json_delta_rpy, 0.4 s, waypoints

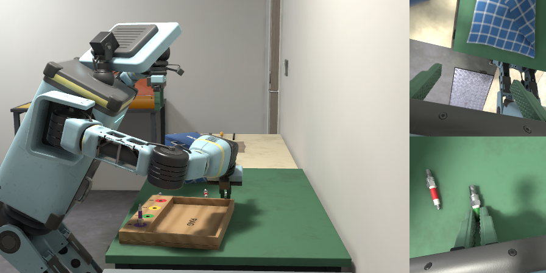R 514 -3 25, 3 54 -84, 100 -7 -1, 9. L 255 386 270, 0 0 -100, 0 -100 0, 110. Base. Camera 506 -1806 557, -3 98 -18, 100 3 0

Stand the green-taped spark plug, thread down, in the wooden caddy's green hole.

{"right": {"position": {"x": -46.7, "y": -57.1, "z": 74.7}, "rotation": {"roll": -25.3, "pitch": 5.3, "yaw": -5.7}, "grip": 0.00}, "left": {"position": {"x": -0.1, "y": 0.1, "z": 0.0}}}
